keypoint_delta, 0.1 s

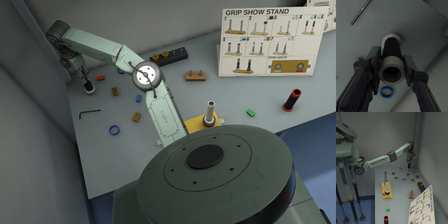R -420 953 702, 0 100 0, -75 0 66, 31. Base. Camera 1893, -5 88 48, 100 6 0

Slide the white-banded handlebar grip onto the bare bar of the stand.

R548465489476500519523500478 B500500500
